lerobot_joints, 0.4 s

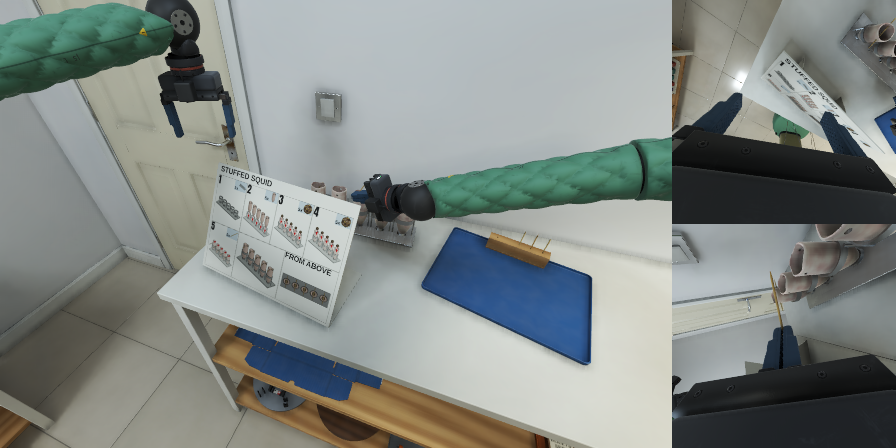R joints 101 45 -119 116 4 -25 -4, 821 -57 187, 68 61 -41, -20 -37 -90, 2. L joints 105 50 -92 97 -80 98 -133, 806 299 375, 0 0 -100, 0 -100 0, 110. Torso joints 728. Base. Camera 151 0 638, 77 0 -63, 0 -100 0
{"right_j1.pos": 100.5, "right_j2.pos": 44.9, "right_j3.pos": -119.3, "right_j4.pos": 115.7, "right_j5.pos": 4.1, "right_j6.pos": -25.4, "right_j7.pos": -4.4, "right_grip.pos": 1, "left_j1.pos": 104.8, "left_j2.pos": 50.5, "left_j3.pos": -91.7, "left_j4.pos": 97.1, "left_j5.pos": -79.8, "left_j6.pos": 98.2, "left_j7.pos": -132.7, "left_grip.pos": 100, "t1.pos": 727.7, "forward.pos": 0.0, "left.pos": 0.0, "turn_left.pos": 0.0}

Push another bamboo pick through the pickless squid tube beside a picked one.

{"right_j1.pos": 98.0, "right_j2.pos": 36.5, "right_j3.pos": -120.0, "right_j4.pos": 110.8, "right_j5.pos": 4.2, "right_j6.pos": -26.3, "right_j7.pos": -6.5, "right_grip.pos": 0, "left_j1.pos": 104.9, "left_j2.pos": 50.4, "left_j3.pos": -91.6, "left_j4.pos": 97.1, "left_j5.pos": -79.7, "left_j6.pos": 98.3, "left_j7.pos": -132.7, "left_grip.pos": 100, "t1.pos": 725.5, "forward.pos": 0.0, "left.pos": 0.0, "turn_left.pos": 0.0}
